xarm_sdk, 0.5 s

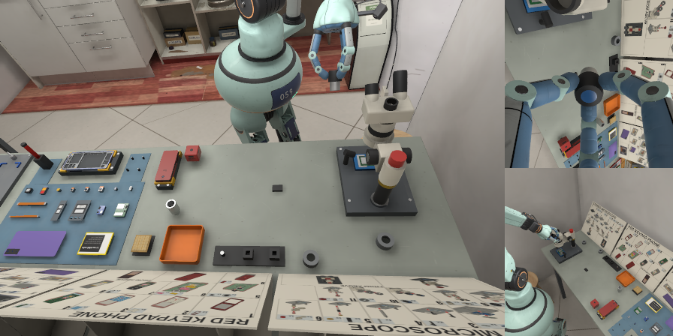R 355 -112 1113, 42 -41 -81, 3 -88 47, 25, tips 0 -20 146, 17 10 146, -18 11 146. Base. Camera 682 -597 1514, -52 33 -79, 67 74 -13
arm.set_servo_cartesian([355.3, -112.2, 1112.8, 150.0, -20.8, 13.5])
arm.set_gripper_position(147)
arm.move_thumb(0.0, -19.8, 146.1)
arm.move_index(17.1, 9.9, 146.4)
arm.move_middle(-18.5, 10.6, 145.9)
base.move(0.0, 0.0, 0.0)

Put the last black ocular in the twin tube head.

arm.set_servo_cartesian([390.2, -30.5, 1116.7, 136.5, -11.5, 33.6])
arm.set_gripper_position(58)
arm.move_thumb(0.0, -10.0, 142.1)
arm.move_index(3.3, 1.9, 139.5)
arm.move_middle(-5.7, 3.7, 140.0)
base.move(0.2, 0.0, 0.0)
